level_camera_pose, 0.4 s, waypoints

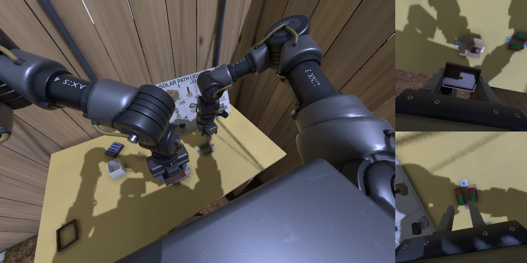R 39 535 406, 0 100 0, 49 0 -87, 34. L -85 446 181, -1 100 0, 88 1 47, 71. Base. Camera 622, 0 77 64, 100 0 0
R510634352500600500549500413034 L479611295499600500588501547071 B500500500

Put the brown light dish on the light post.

R510634351 L480612295499600500588501548061
